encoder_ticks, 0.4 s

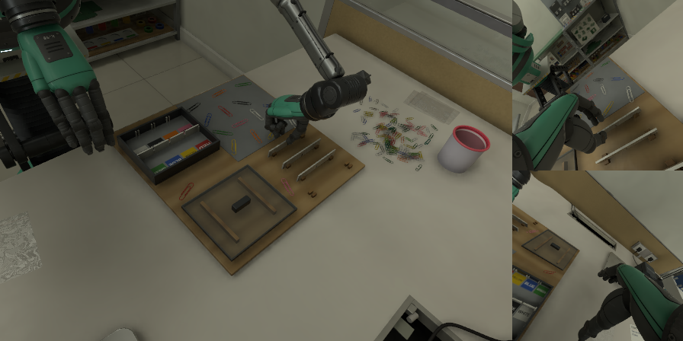R joints 115 28 -85 125 -112 97 -86, 431 10 207, 0 0 -100, 100 0 0, 96, tips 15 -12 123, 21 106 124, 4 106 125, -13 107 122, -28 104 102. L joints -66 142 50 53 125 -106 -170, 529 380 55, 0 0 -100, 100 7 0, 16, tips 15 -31 124, 23 -62 125, 6 -62 125, -10 -40 66, -21 -39 59. Torso joints 163. Camera 892 -104 609, -43 49 -75, 64 76 13
3355,2370,1083,3471,768,3149,1074,96,15,-12,123,21,106,124,4,106,125,-13,107,122,-28,104,102,1300,3666,2615,2649,3470,839,118,16,15,-31,124,23,-62,125,6,-62,125,-10,-40,66,-21,-39,59,163

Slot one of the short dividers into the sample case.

3355,2371,1083,3470,768,3149,1073,96,15,-12,123,21,106,124,4,106,125,-13,107,122,-28,104,102,1277,3676,2608,2634,3473,860,110,12,15,-36,123,23,-61,125,6,-60,125,-10,-41,65,-21,-39,58,163
